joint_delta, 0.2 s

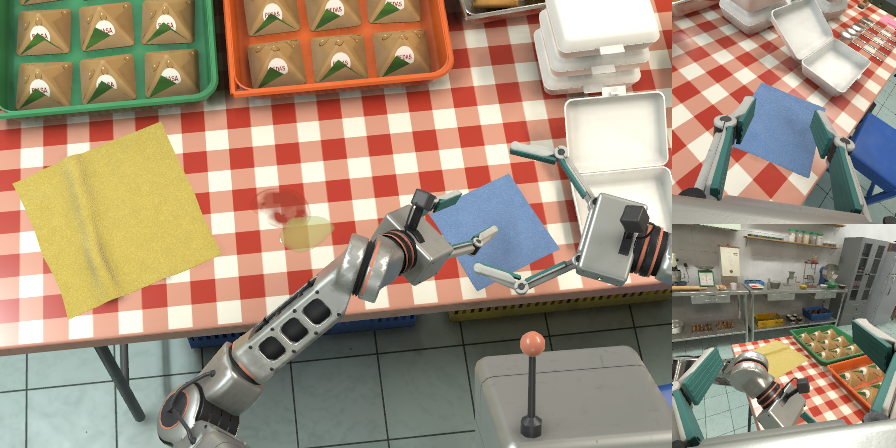R joints 84 35 -37 133 -131 62 -4, 515 4 1207, 43 90 -7, 87 -39 29, 144. L joints 63 24 -46 113 -152 78 -13, 642 -19 892, 47 -69 -55, -82 -57 1, 68. Torso joints 174. Camera -47 256 2469, 40 -4 -91, -11 -99 0

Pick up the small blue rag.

R500500500499501499499500 L493445468420481469469496
